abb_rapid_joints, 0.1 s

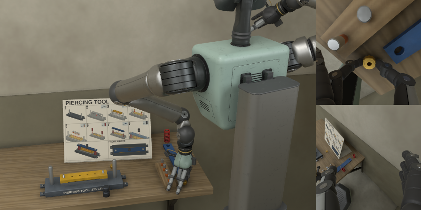R joints 56 132 -24 138 -34 30 -157, 412 -347 631, 71 34 -62, 52 -85 13, 126, tips 0 -75 145, 23 74 147, 0 74 147, -23 74 147. L joints 66 17 -121 111 -61 -35 -58, 275 66 19, 1 0 -100, 51 -86 0, 22, tips 0 22 144, 23 -95 135, 0 -17 146, -23 -95 136. Torso joints 905. Base. Camera -1102 933 1106, 81 -43 -41, -47 -88 1
T_ROB_R: MoveAbsJ [55.7,131.6,-24.5,138.1,-33.9,30.5,-157.2], vmax, fine, tool0;
T_ROB_R: g_MoveTo 126.1;
T_ROB_R: Set_thumb [0.0,-75.3,145.1];
T_ROB_R: Set_index [23.0,73.6,146.7];
T_ROB_R: Set_middle [0.0,73.6,146.7];
T_ROB_R: Set_ring [-23.0,73.6,146.7];
T_ROB_L: MoveAbsJ [65.7,16.8,-121.1,110.8,-61.2,-35.5,-57.9], vmax, fine, tool0;
T_ROB_L: g_MoveTo 21.6;
T_ROB_L: Set_thumb [0.0,22.4,144.4];
T_ROB_L: Set_index [23.0,-95.4,135.4];
T_ROB_L: Set_middle [0.0,-17.0,146.2];
T_ROB_L: Set_ring [-23.0,-95.1,135.5];
Set_torso [905.4];
Set_base [0.0,0.0,0.0];

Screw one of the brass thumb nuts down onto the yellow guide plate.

T_ROB_L: MoveAbsJ [65.8,16.8,-121.0,111.0,-61.4,-35.4,-57.7], vmax, fine, tool0;
T_ROB_L: g_MoveTo 6.6;
T_ROB_L: Set_thumb [0.0,7.1,139.1];
T_ROB_L: Set_index [23.0,-90.4,138.8];
T_ROB_L: Set_middle [0.0,5.8,136.3];
T_ROB_L: Set_ring [-23.0,-90.8,138.9];
Set_base [-0.1,0.2,0.0];
